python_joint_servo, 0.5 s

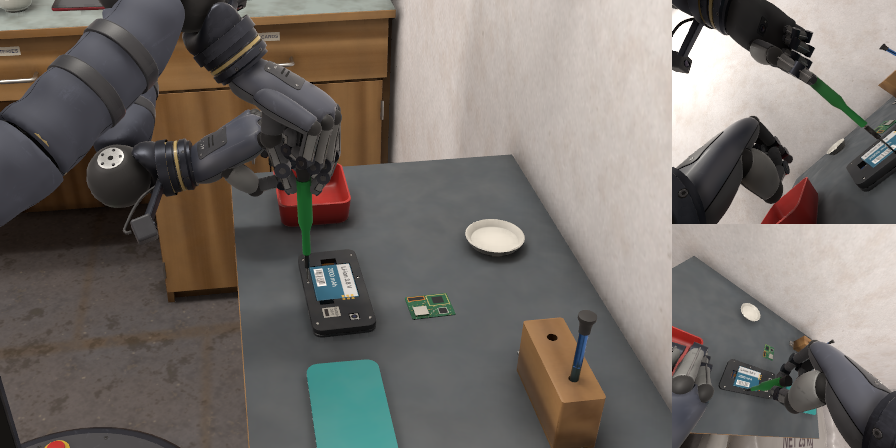R joints 12 20 -48 121 -12 -96 49, 420 -97 1022, 1 -13 -99, 100 -6 1, 3, tips 19 34 124, 19 58 125, 6 45 63, -10 43 56, -22 42 50. L joints 15 11 -89 78 -79 -96 103, 414 21 962, 84 25 -49, -51 3 -86, 0, tips 21 -44 80, 18 -48 125, 6 -43 74, -10 -40 67, -22 -39 60. Torso joints 920. Base. Camera 509 -868 1489, -6 83 -56, 100 7 -1
right.servo_j([0.201, 0.343, -0.836, 2.114, -0.215, -1.671, 0.851])
right.gripper.move(0.003)
right.move_thumb(0.019, 0.034, 0.124)
right.move_index(0.019, 0.058, 0.125)
right.move_middle(0.006, 0.045, 0.063)
right.move_ring(-0.010, 0.043, 0.056)
right.move_little(-0.022, 0.042, 0.050)
left.servo_j([0.257, 0.192, -1.550, 1.363, -1.387, -1.668, 1.793])
left.gripper.move(0.000)
left.move_thumb(0.021, -0.044, 0.080)
left.move_index(0.018, -0.048, 0.125)
left.move_middle(0.006, -0.043, 0.074)
left.move_ring(-0.010, -0.040, 0.067)
left.move_little(-0.022, -0.039, 0.060)
torso.move(0.920)
base.move(0.000, 0.000, 0.000)

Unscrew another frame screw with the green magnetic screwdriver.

right.servo_j([0.302, 0.628, -0.866, 2.142, 0.287, -1.237, 0.403])
right.gripper.move(0.000)
right.move_thumb(0.021, 0.054, 0.117)
right.move_index(0.018, 0.040, 0.118)
right.move_ring(-0.011, 0.042, 0.056)
left.servo_j([0.258, 0.192, -1.550, 1.363, -1.385, -1.667, 1.792])
left.move_index(0.017, -0.048, 0.124)
left.move_middle(0.006, -0.043, 0.075)
